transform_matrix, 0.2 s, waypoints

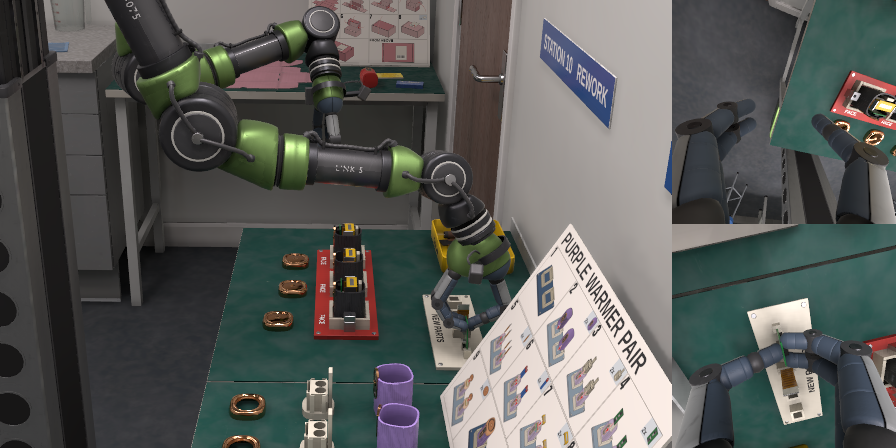R 602 -199 47, -12 -9 -99, -99 11 11, 0, tips 0 -8 128, 12 5 130, -12 6 130. L 394 297 152, 4 -2 -100, 21 -98 3, 62, tips 0 40 146, 12 -39 147, -12 -38 147. Base. Camera 410 -1378 706, 0 92 -39, 100 1 1
right matrix: -0.096 -0.989 -0.115 0.602 -0.990 0.107 -0.094 -0.199 0.105 0.105 -0.989 0.047; gripper: 0.000; thumb: 0.000 -0.008 0.128; index: 0.012 0.005 0.130; middle: -0.012 0.006 0.130
left matrix: 0.977 0.211 0.040 0.394 0.212 -0.977 -0.021 0.297 0.035 0.029 -0.999 0.152; gripper: 0.062; thumb: 0.000 0.040 0.146; index: 0.012 -0.039 0.147; middle: -0.012 -0.038 0.147
base: 0.000 0.000 0.000

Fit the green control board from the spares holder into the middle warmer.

right matrix: -0.102 -0.989 -0.109 0.589 -0.990 0.112 -0.089 -0.185 0.100 0.099 -0.990 0.108; thumb: 0.000 -0.003 0.124; index: 0.012 0.002 0.127; middle: -0.012 0.001 0.127
left matrix: 0.977 0.211 0.040 0.394 0.212 -0.977 -0.021 0.296 0.035 0.029 -0.999 0.152
